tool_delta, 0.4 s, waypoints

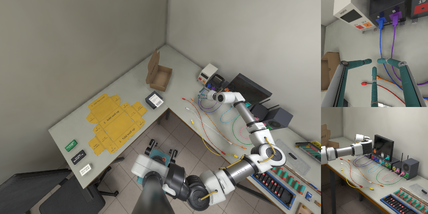R 360 863 474, -20 81 55, 19 58 -79, 20, tips 0 -17 200, 15 8 200, -15 8 199. Base. Camera 928, -1 93 37, 100 1 0

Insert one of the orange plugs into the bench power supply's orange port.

R461522492517471463501t500500500i500500500m500500500 B500500500
